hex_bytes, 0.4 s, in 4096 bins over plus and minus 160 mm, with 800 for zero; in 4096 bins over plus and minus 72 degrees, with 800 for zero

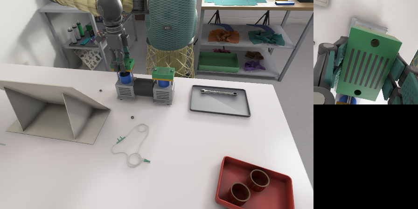R -177 426 687, 0 100 0, 20 0 98, 58. Base. Camera 603, -4 71 71, 100 5 0

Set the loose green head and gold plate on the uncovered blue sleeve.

8007FF863800800800930800800800
